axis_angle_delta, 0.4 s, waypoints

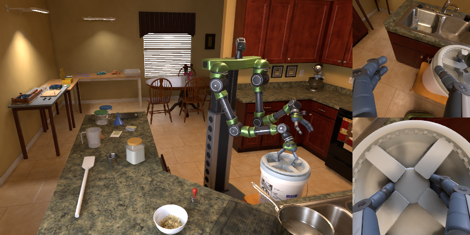R 639 -50 1015, 23 -46 -86, -89 -46 1, 73, tips 0 -43 145, 12 47 146, -12 47 146. L 562 231 1164, 77 0 -64, 0 -100 1, 99, tips 0 59 146, 12 -58 147, -12 -58 147. Base. Camera 1522 -1389 1859, -82 45 -35, 48 88 1

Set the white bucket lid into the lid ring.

right position: 0.0 0.0 0.8; rotation: 0.97 0.22 -0.01 0.7; gripper: 8.1; thumb: 0.0 -0.5 0.0; index: 0.0 0.5 0.0; middle: 0.0 0.5 0.0
left position: 0.0 0.0 0.0; gripper: 10.0; thumb: 0.0 0.0 0.0; index: 0.0 0.0 0.0; middle: 0.0 0.0 -0.1
base: 0.0 0.0 0.0
